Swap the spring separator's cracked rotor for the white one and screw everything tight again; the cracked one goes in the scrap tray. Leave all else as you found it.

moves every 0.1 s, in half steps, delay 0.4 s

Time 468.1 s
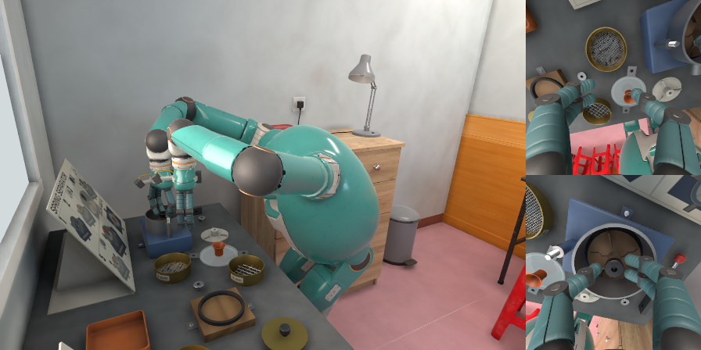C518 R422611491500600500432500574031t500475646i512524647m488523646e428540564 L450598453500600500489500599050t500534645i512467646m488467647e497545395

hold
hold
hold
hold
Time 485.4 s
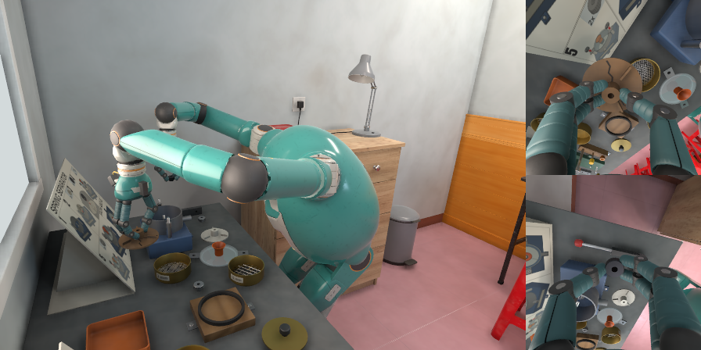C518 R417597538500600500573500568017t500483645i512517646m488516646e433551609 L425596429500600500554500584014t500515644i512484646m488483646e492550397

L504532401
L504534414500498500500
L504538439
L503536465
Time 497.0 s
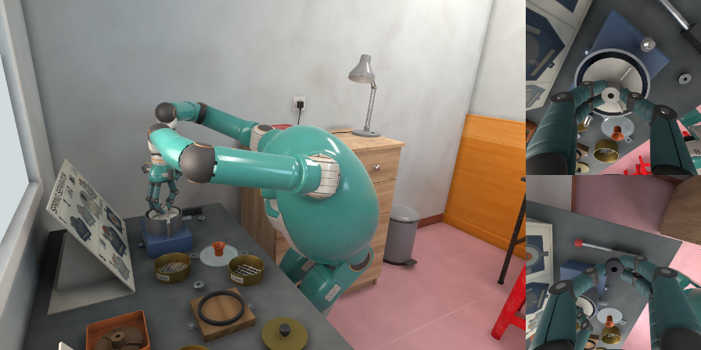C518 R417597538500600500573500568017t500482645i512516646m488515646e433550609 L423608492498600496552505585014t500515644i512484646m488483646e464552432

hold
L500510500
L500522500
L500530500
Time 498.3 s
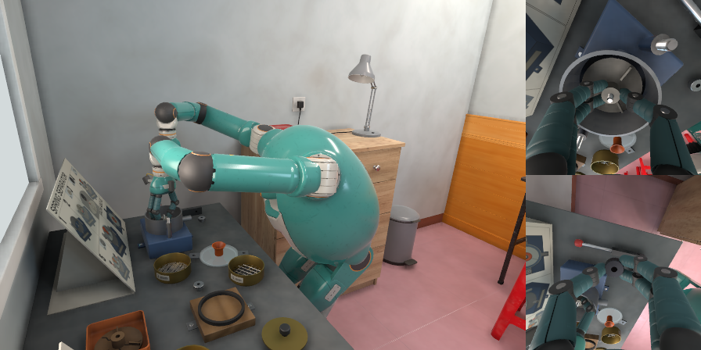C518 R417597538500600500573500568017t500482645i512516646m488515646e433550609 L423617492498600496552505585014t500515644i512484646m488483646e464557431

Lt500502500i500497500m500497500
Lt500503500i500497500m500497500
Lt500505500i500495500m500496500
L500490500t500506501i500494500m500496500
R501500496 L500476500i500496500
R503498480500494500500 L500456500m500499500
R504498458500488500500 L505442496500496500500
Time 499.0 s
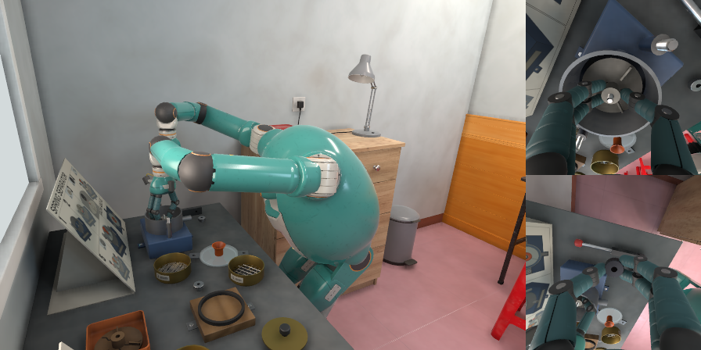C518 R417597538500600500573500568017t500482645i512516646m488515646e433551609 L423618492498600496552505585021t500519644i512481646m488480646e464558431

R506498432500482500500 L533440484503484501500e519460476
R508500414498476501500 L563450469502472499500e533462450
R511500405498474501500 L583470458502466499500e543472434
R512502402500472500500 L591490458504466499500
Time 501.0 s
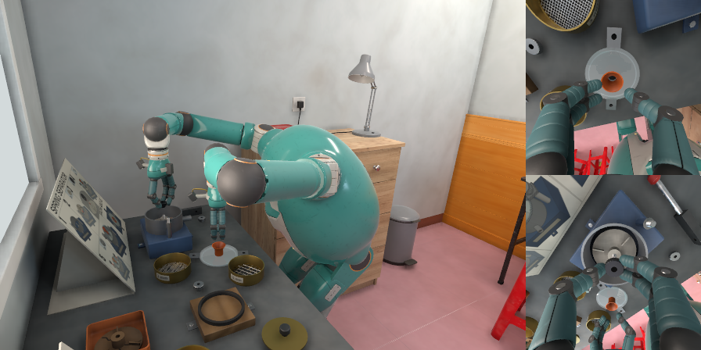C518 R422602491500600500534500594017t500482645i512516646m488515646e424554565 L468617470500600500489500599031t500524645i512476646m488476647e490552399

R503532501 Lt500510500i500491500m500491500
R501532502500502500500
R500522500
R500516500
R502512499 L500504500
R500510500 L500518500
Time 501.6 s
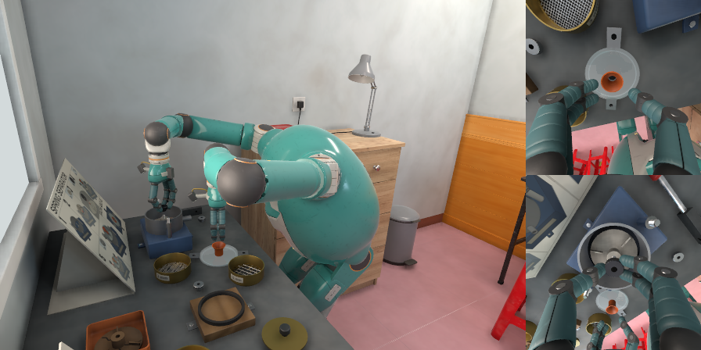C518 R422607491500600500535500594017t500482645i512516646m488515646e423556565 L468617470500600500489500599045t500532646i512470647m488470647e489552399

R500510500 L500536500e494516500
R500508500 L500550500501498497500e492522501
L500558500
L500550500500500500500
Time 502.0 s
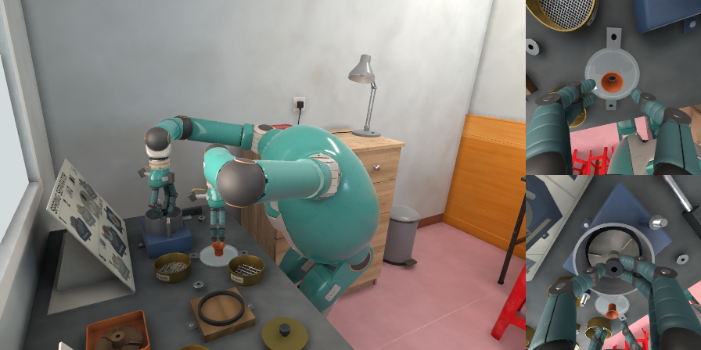C518 R422610491500600500536500593017t500482645i512516646m488515646e423558565 L468618470499600500489500599049t500534645i512467647m488467647e489552399

Rt500523490i500481492m500485494 L500536500
Rt500520491i500483493m500487495 L502520499
hold
L500500500
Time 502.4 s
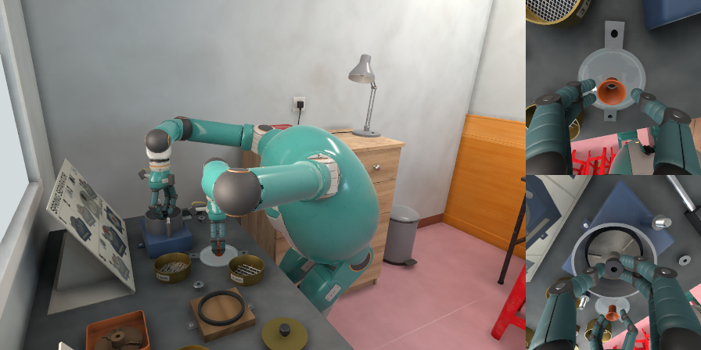C518 R422611491500600500536500593017t500482645i512516646m488515646e423559565 L468628470501600500488500599049t500534645i512467647m488467647e488557399

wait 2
R498500501500546500500
R498500501500592500500t500522490i500482492m500486494e501490504
R498502501500612500500t500521491i500483493m500486495
R499502503500612500500t500522490i500482492m500486494e502486499
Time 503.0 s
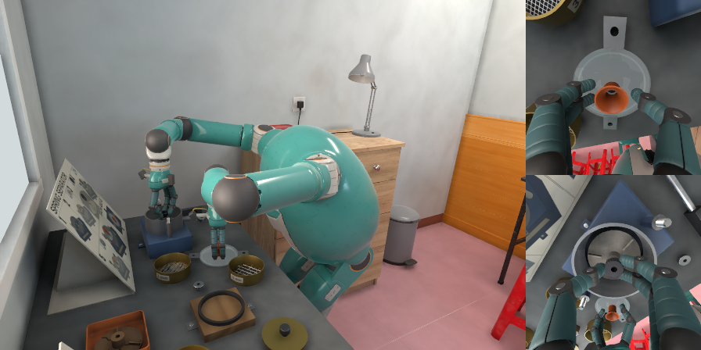C518 R422611491500600500536500593017t500482645i512516646m488515646e423559565 L468632470500600500489500599049t500534645i512467647m488467647e487560399

R499502503499612498500t500524488i500480491m500483493
R499502503499614498500t500527486i500478490m500481492
R499502503502614499500t500528485i500477489m500480491e502488499
R501502502502612499500t500528485
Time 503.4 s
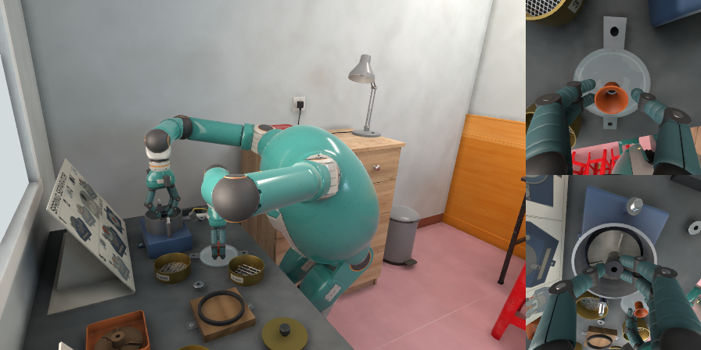C518 R422611491500600500578500562017t500482645i512516646m488515646e423558565 L468632470500600500489500599049t500534645i512467647m488467647e487560399

R501502502500612500500t500528485i500476489m500479491
R501502504500612500500t500529485e499490504
R501502502500614500500i500475488
R503502501500612500500e504486499
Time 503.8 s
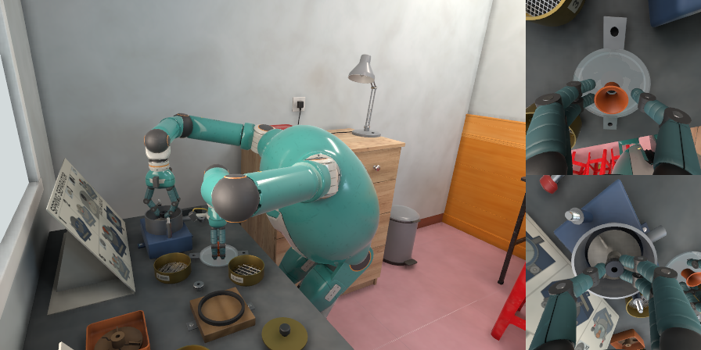C518 R422611491500600500599500484016t500483645i512516646m488515646e423556566 L468632470500600500489500599049t500534645i512467647m488467647e487560399

R503502501499612498500
R503502501499614498500e503488501
R503502501500612500500
R502502499500612500500e504482501
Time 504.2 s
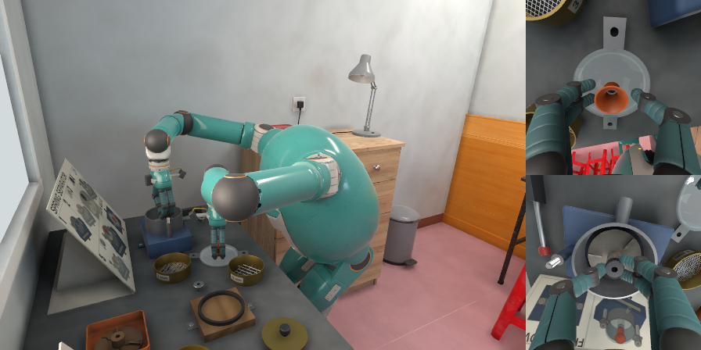C518 R422611491500600500555500416016t500483645i512516646m488515646e424553566 L468632470500600500489500599049t500534645i512467647m488467647e487560399

R502502499500612500500t500526487i500478490m500481492
R502502499500612500500t500529485i500475488m500479491
R502502499500614500500e505482496
R501502497500614500500
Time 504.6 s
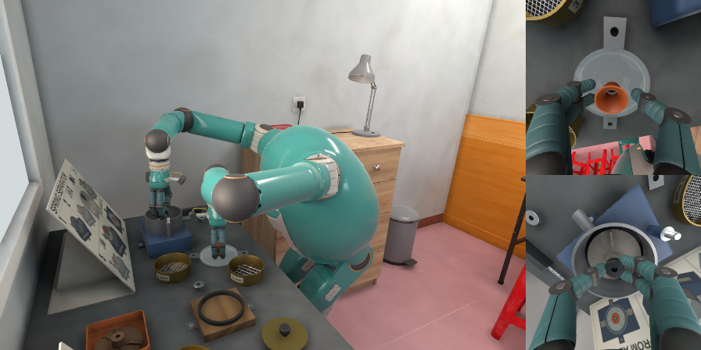C518 R422611491500600500476500403016t500483645i512516646m488515646e424551566 L468632470500600500489500599049t500534645i512467646m488467647e487560399

R501502497500612500500
R499502498499612498500e505486496
R499502498499612498500
R499502498500612500500
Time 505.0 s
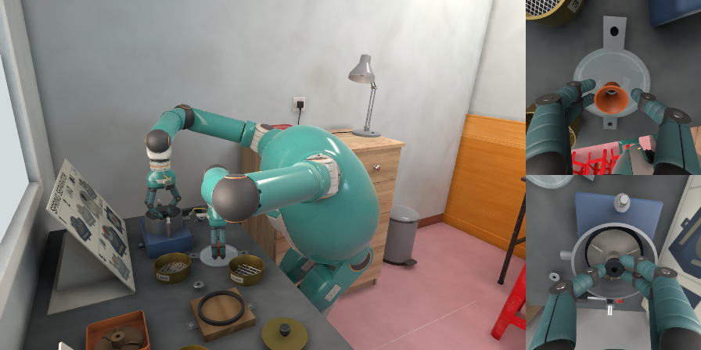C518 R422611491500600500412500453016t500483645i512516646m488515646e425547566 L468632470500600500489500599049t500534645i512467646m488467647e487560399

R499502498500612500500e506482494
R497502499500606500500
R498502501500568500500
R498502501t500526487i500478490m500482492
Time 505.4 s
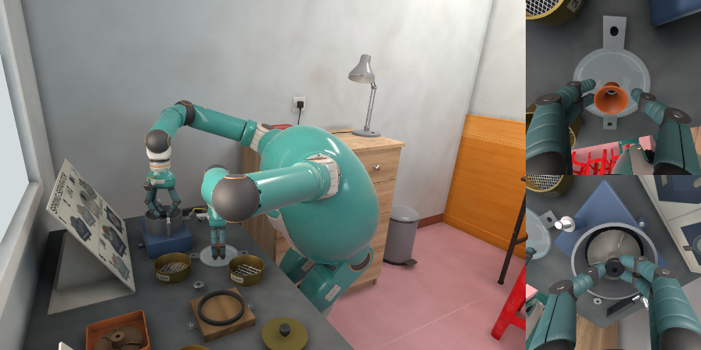C518 R422611491500600500406500533016t500483645i512516646m488515646e426544565 L469632470500600500489500599049t500534645i512467646m488467647e487560399

Rt500528485i500476488m500480491
hold
Rt500522490i500481492m500484494
Rt500508497i500493498m500495498
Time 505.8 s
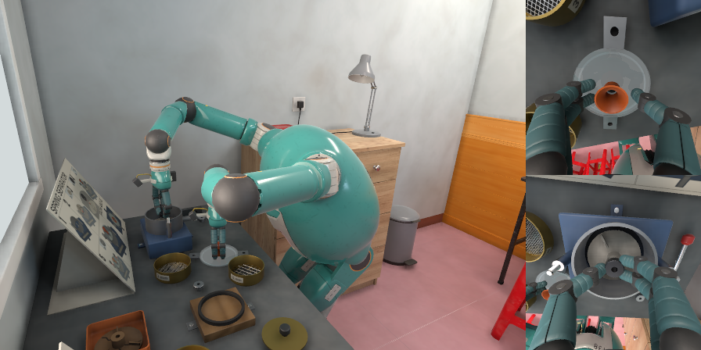C518 R422611491500600500449500586016t500483645i512516646m488515645e427541564 L469632470500600500489500599049t500534645i512467646m488467647e487560399

R498500501t500499500i500501500m500501500
Rt500498500i500502500m500502500
R499498498500500500500t500497500i500503500m500503500
Rt500497500i500504500m500504500
R499498498500492500500t500497500i500504500
R500498500500454500500i500502500m500503500
R501500502500412500500i500502500m500503500e496510501
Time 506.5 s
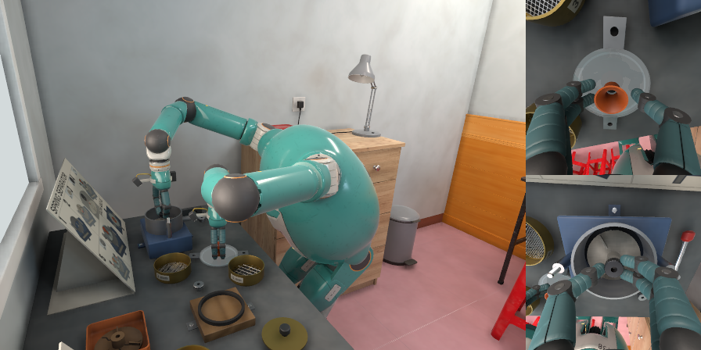C518 R422611491500600500450500587020t500480645i512518646m488517646e427541564 L468632470500600500489500599049t500534645i512467646m488467647e487560399

R501500502500392500500t500499500
R501500502500390500500t500499500
R501500502500388500500e494516502
R501500502500388500500m500501500
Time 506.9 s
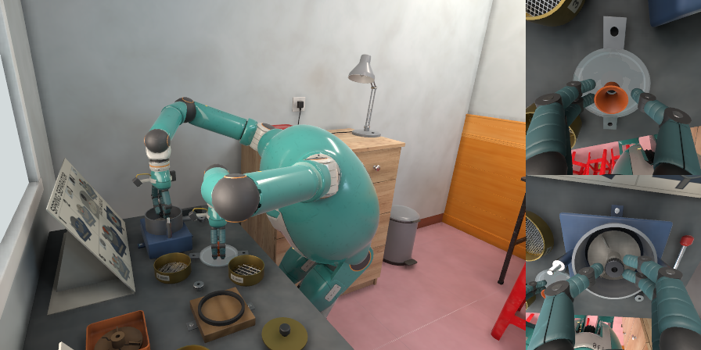C518 R422611490500600500439500579027t500477645i512522646m488521646e427542564 L468632470500600500489500599049t500534645i512467646m488467647e487560399

R500500500500388500500i500501501m500501501
R498500501500388500500e496514506
R498500501500388500500
R498500501500388500500
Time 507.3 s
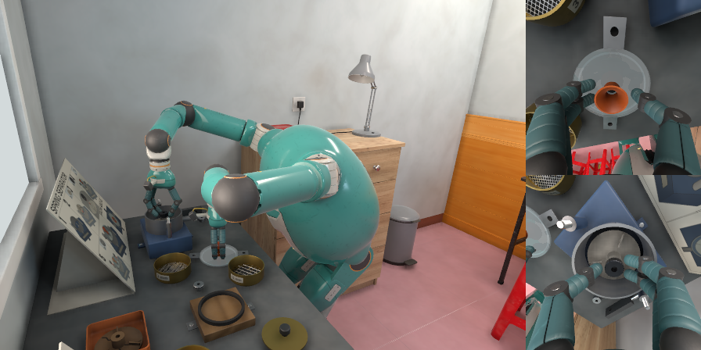C518 R422611491500600500401500511030t500476645i512523646m488523646e426545565 L468632470500600500489500599049t500534645i512467646m488467647e487560399

R500502500500390500500e497512503
R500500500500390500500
R498498501500388500500
R498500501500388500500
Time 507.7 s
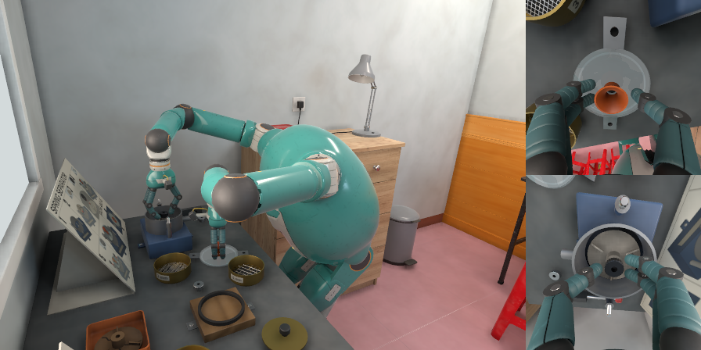C518 R422611491500600500425500434031t500476645i512524647m488524647e425548566 L468632470500600500489500599049t500534645i512467646m488467647e487560399

R500502500500390500500e497512499
R500500500500390500500
R499500498500388500500e497510499
R497500499500388500500
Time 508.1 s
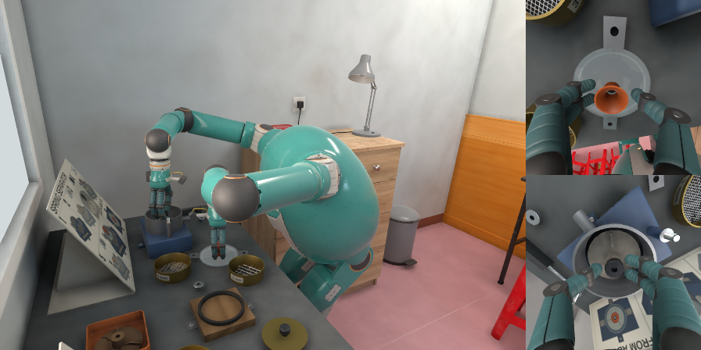C518 R422611491500600500497500400031t500476645i512524647m488524647e424551566 L468632470500600500489500599049t500534645i512467646m488467647e487560399

R499500498500388500500e499508496
R499500498500390500500
R499500498500390500500
R499500498500388500500e499510496
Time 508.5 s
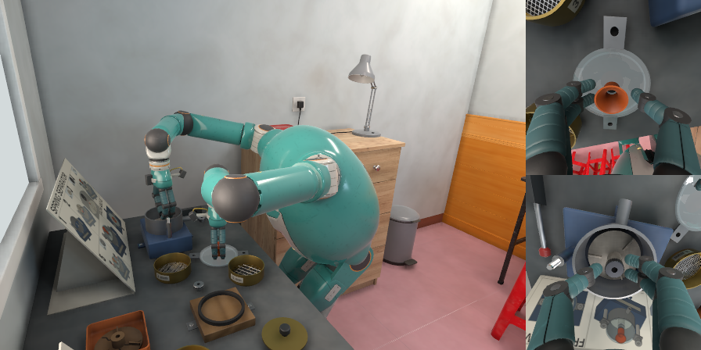C518 R422611491500600500571500429031t500476645i512524647m488524647e424554566 L468632470500600500489500599049t500534645i512467646m488467647e487560399

R499500498500388500500
R501500497500388500500
R502502499500388500500e499504498
R502500499498396501500
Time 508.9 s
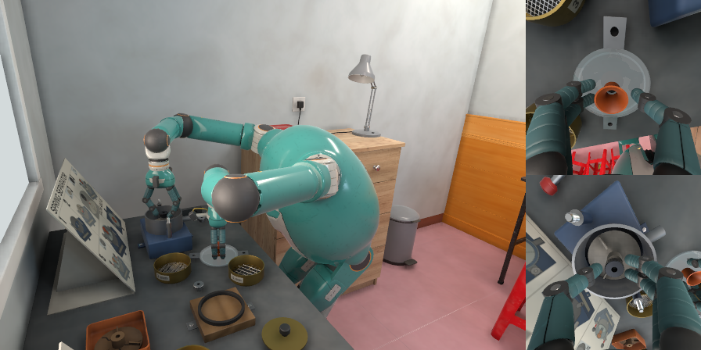C518 R422611491500600500600500503031t500476645i512524647m488524647e423557566 L468632470500600500489500599049t500534645i512467646m488467647e487560399

R500498500498434501500
R500500500
hold
hold
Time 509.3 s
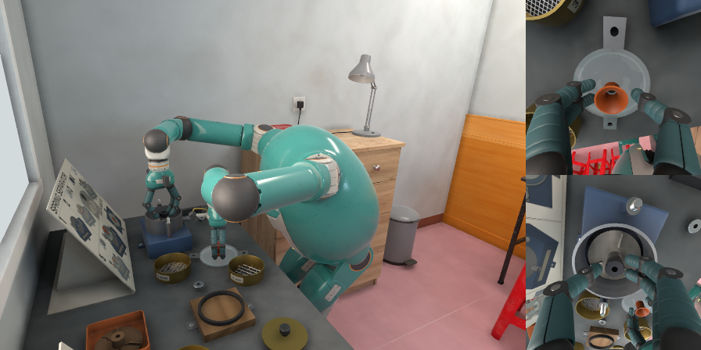C518 R422611490501600500565499576031t500476645i512524647m488524647e423558565 L468632470500600500489500599049t500534645i512467646m488467647e487560399

Rt500504500i500494500m500494500
hold
Rt500504501i500494500
R500500500501508502500t500502500i500499499m500499499
R500500500502546499500t500508498i500493498m500494498
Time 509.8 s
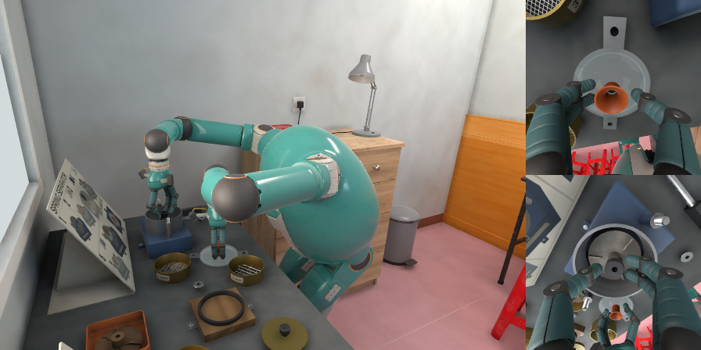C518 R422611490500600500541500591031t500476645i512524647m488524647e423559565 L468632470500600500489500599049t500534645i512467646m488467647e487560399

R498500501502588499500t500515493i500487495m500487495
R498500501500608500500t500520491i500483494m500483494e501488504
R499500503500612500500t500519491
R499498503500614500500t500519491i500483493m500484494
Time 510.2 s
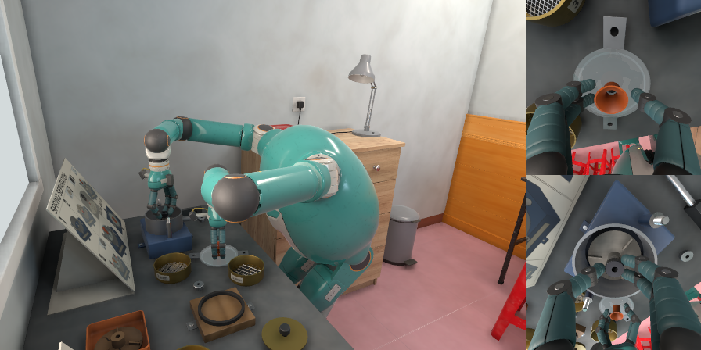C518 R422611490500600500543500590022t500480646i512519647m488519647e423559565 L468632470500600500489500599049t500534645i512467646m488467647e487560399

R499498503500614500500i500484494e502486506
R501500502500612500500t500519492m500485495
R501500502500612500500
R501498502500612500500e501490502
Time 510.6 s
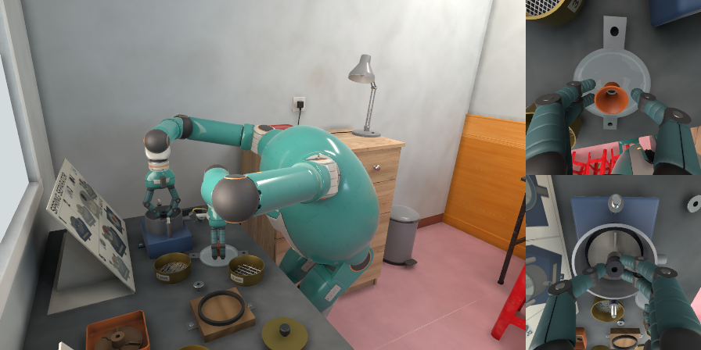C518 R422611491500600500592500540017t500482645i512517646m488516646e423557565 L469632470500600500489500599049t500534645i512467646m488467647e487560399

R501498502500614500500t500518493i500485495m500486495
R503500501500614500500t500517493i500486495m500487495e503486503
R503500501500612500500t500516493
R503500501502612499500t500515494i500488496m500488496e504484499
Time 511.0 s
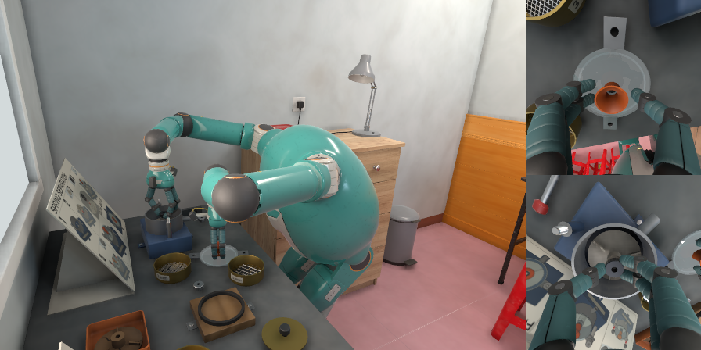C518 R422611491500600500591500459017t500482645i512516646m488516646e423556566 L468632470500600500489500599049t500534645i512467646m488467647e487560399

R503500501502614499500t500514494m500489496
R503500501500614500500t500513495i500489496e504484499
R503500501500612500500m500490496
R502500499500612500500
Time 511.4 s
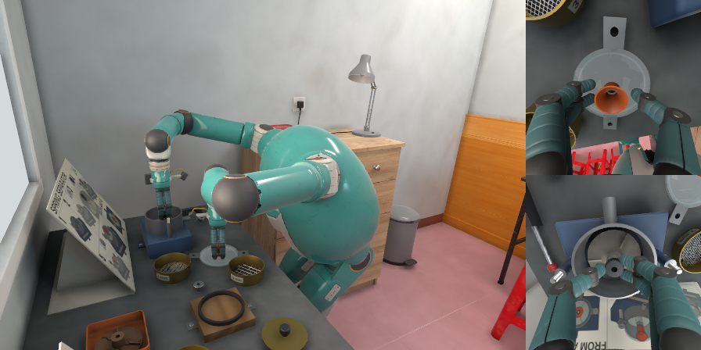C518 R422611491500600500531500405017t500482645i512516646m488516646e424553566 L468632470500600500489500599049t500534645i512467646m488467647e487560399

R502500499500612500500t500512495i500489496e505482496
R502500499500614500500
R502500499500614500500
R501500497500612500500e505484496
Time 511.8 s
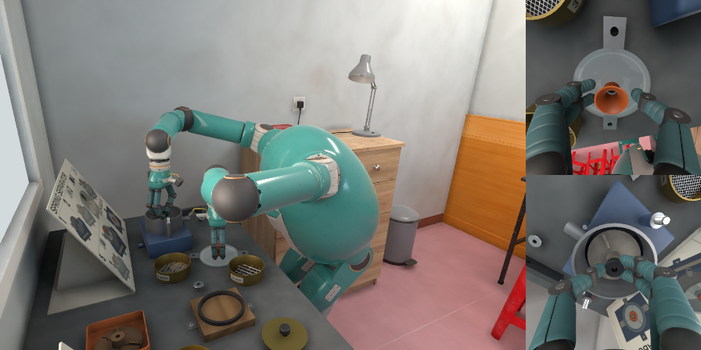C518 R422611491500600500451500413017t500482645i512517646m488516646e425550566 L468632470500600500489500599049t500534645i512467646m488467647e487560399

R501500497500612500500t500514494m500489496
R499500498500614500500e507480495
R499500498500614500500
R499500498500614500500i500488495
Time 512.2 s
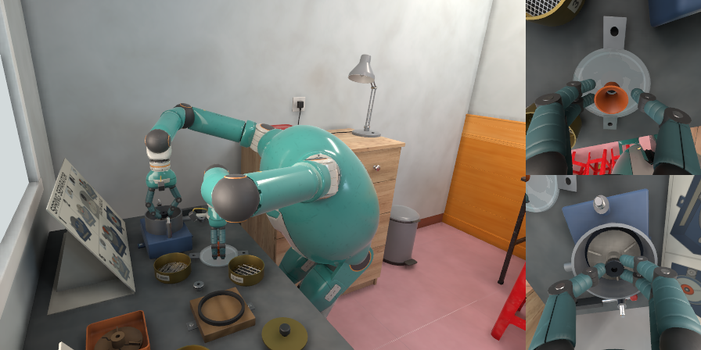C518 R422611491500600500402500478018t500482645i512517646m488516646e425547565 L468632470500600500489500599049t500534645i512467646m488467647e487560399

R499500498500606500500e507482495
R500500500500566500500
R500500500500524500500t500515494i500487496m500488496
Rt500516493i500487495
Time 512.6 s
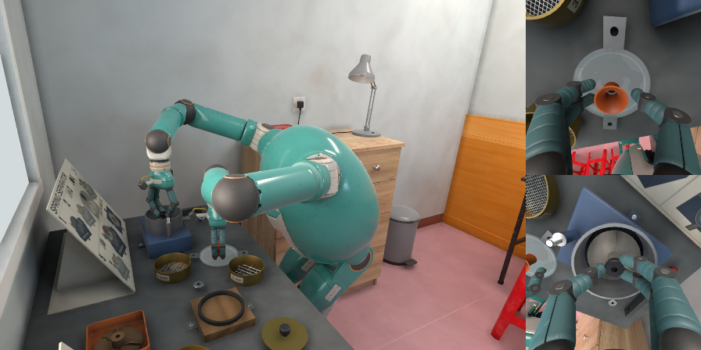C518 R422611491500600500418500557017t500482645i512517646m488516646e427543564 L468632470500600500489500599049t500534645i512467646m488467647e487560399

hold
Rt500512496i500490497m500491497
Rt500504499i500496499m500497499
Rt500499500i500501500m500501500
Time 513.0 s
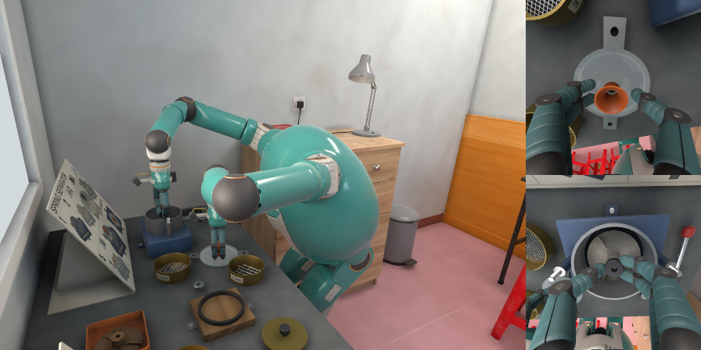C518 R422611490500600500456500590017t500482645i512517646m488516646e428540564 L468632470500600500489500599049t500534645i512467646m488467647e487560399

Rt500498500i500502500m500502500
R500500500500494500500t500497500i500503500m500503500
R500500500500454500500t500496500i500504500m500504500
R500500500500412500500
R501500502500392500500t500498500i500503500m500503500e494516502
R501500502500388500500i500502500m500502500
R501500502500388500500t500499500m500502500
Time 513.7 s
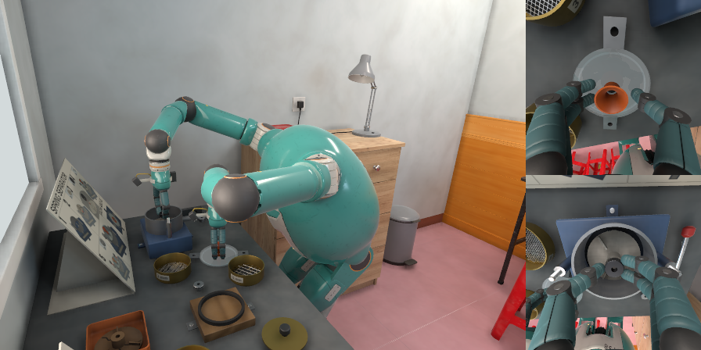C518 R422611490500600500454500589022t500479645i512519647m488519646e428540564 L468632470500600500489500599049t500534645i512467646m488467647e487560399

R501500502500388500500i500501500e495514504
R501500502500388500500
R500498500500386500500
R498502501499386498500e496514506
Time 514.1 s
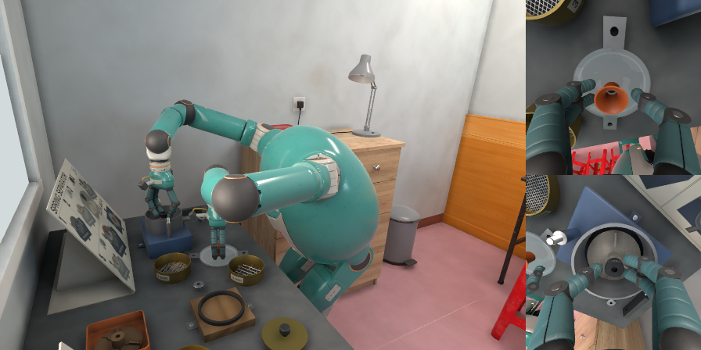C518 R422611491500600500407500536029t500476645i512522647m488522646e426544565 L468632470500600500489500599049t500534645i512467646m488467647e487560399

R498500501500388500500
R498500501500388500500
R500502500500386500500
R498500501500386500500e497514503
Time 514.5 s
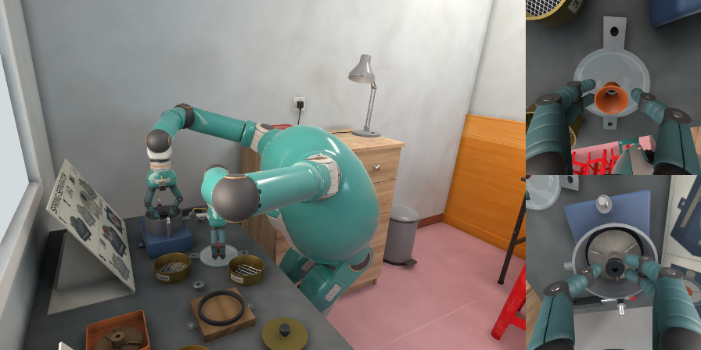C518 R423611491500600500410500456031t500475645i512523647m488523646e425548566 L468632470500600500489500599049t500534645i512467646m488467647e487560399

R498500501500388500500
R499498498500388500500e499506503
R499500498500386500500
R499500498500386500500
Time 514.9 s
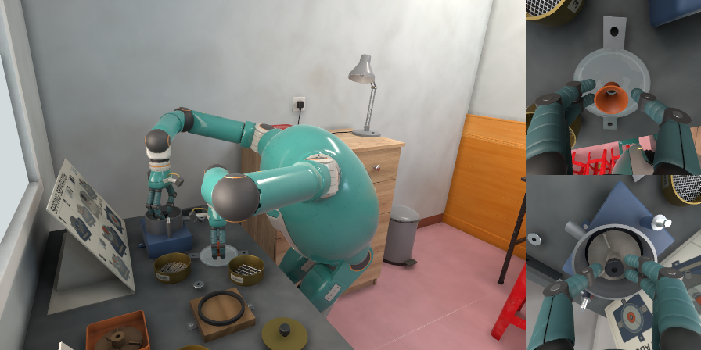C518 R422611491500600500473500404031t500475645i512523647m488523646e424551566 L468632470500600500489500599049t500534645i512467646m488467647e487560399

R498502501500388500500
R497500499500388500500e499508496
R499500498500386500500
R501498497500386500500
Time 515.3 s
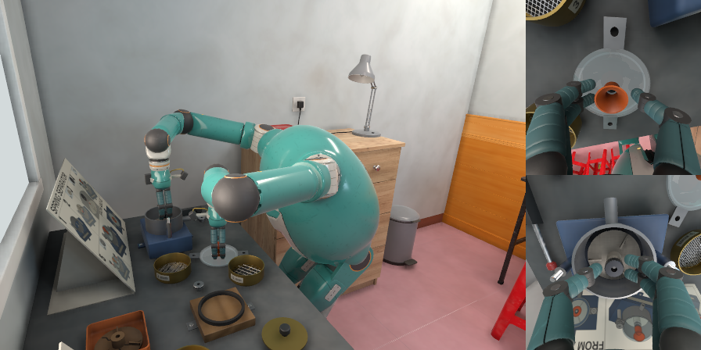C518 R422611491500600500553500415031t500475645i512523647m488523646e424553566 L468632470500600500489500599049t500534645i512467646m488467647e487560399

R501500497500388500500e499510496
R499502498500388500500
R499500498498388501500e499504498
R502500499498388501500
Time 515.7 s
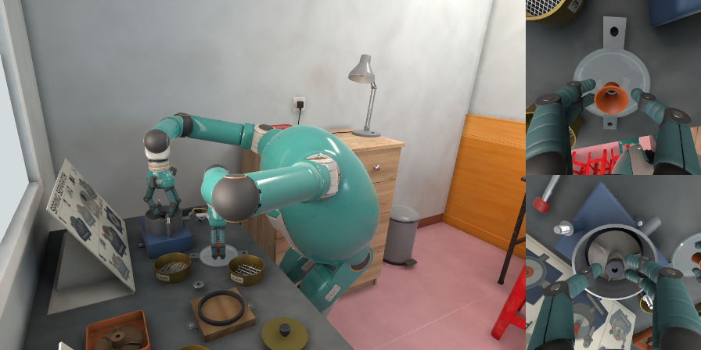C518 R422611491500600500598500482031t500475645i512523647m488523646e423556566 L468632470500600500489500599049t500534645i512467646m488467647e487560399

R502500499500394500500
R502500499500432500500
R500500500
hold
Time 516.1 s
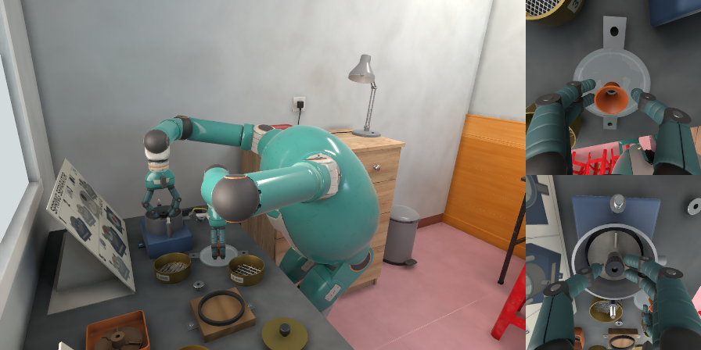C518 R422611490500600500580500560031t500475645i512523647m488523646e423558565 L468632470500600500489500599049t500534645i512467646m488467647e487560399

hold
Rt500504500i500496500m500496500
Rt500505500i500495500
Ri500495500m500496500
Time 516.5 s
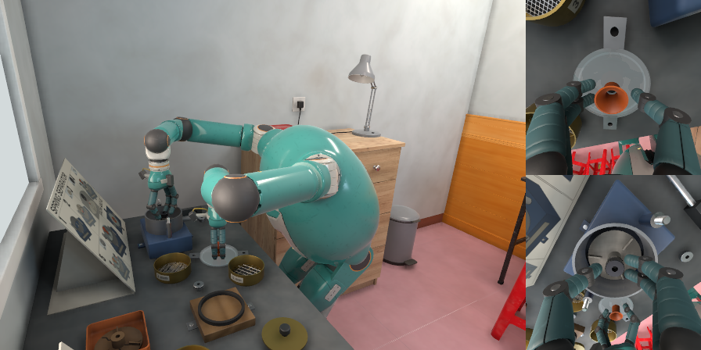C518 R422611490500600500540500592031t500475645i512523647m488523646e423560565 L468632470500600500489500599049t500534645i512467646m488467647e487560399

R500500500500508500500t500504500i500496500m500496500
R498500501500546500500t500509497i500493498m500493498e501490497
R498500501500588500500t500520491i500484494m500485494
R498498501500608500500t500521490i500484493m500484494
R499498503500612500500t500519492i500485494m500486495e501492502
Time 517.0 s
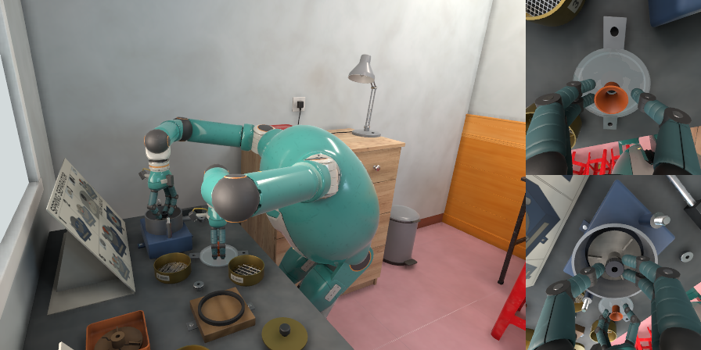C518 R422611490500600500541500591023t500479645i512519647m488520646e423560565 L468632470500600500489500599049t500534645i512467646m488467647e487560399

R501498502500612500500t500517493i500486495
R501498502502614499500m500487496e503484501
R501498502502614499500t500516494i500487496m500488496
R501498502500612500500i500488496
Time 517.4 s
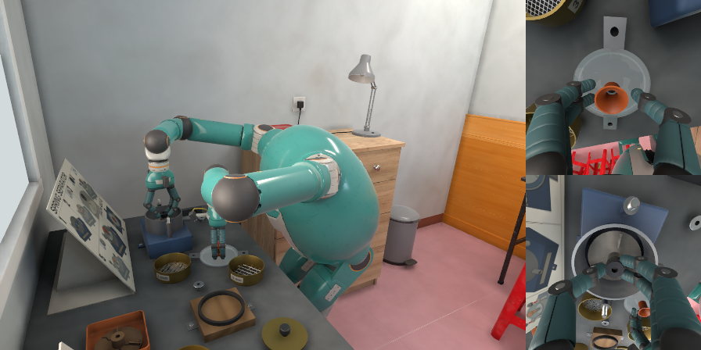C518 R422612491500600500581500558017t500483644i512517646m488517646e423558565 L468632470500600500489500599049t500534645i512467646m488467647e487560399

R501498502500612500500i500487495e501488504
R501500502500612500500t500515494i500488496m500489496
R503500501500614500500t500514494i500489496
R503498501500614500500t500513495i500490496m500490497e503486503
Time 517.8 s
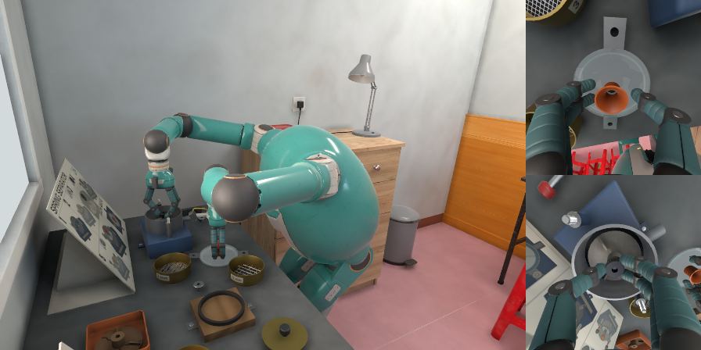C518 R422612491500600501598500479017t500483645i512517646m488517646e423556566 L468632470500600500489500599049t500534645i512467646m488467647e487560399

R503500501500612500500t500512495m500491497
R502500499500612500500i500491497e504484499
R502500499500614500500t500511496m500491497
R502498499500614500500
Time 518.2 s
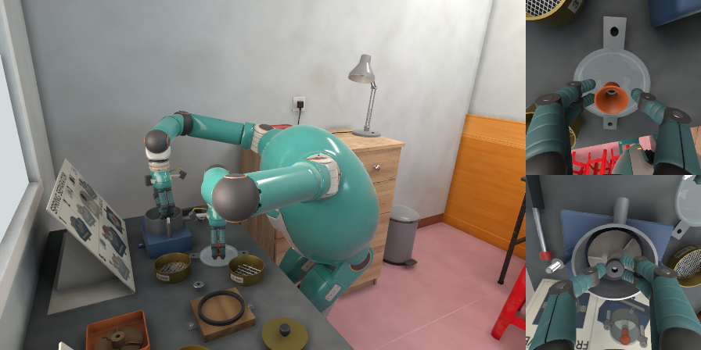C518 R422612491500600500550500413017t500482645i512517646m488517646e424554566 L468632470500600500489500599049t500534645i512467646m488467647e487560399

R502500499500612500500e504486499
R502500499500612500500
R502500499500614500500e505482496
R499500498500614500500
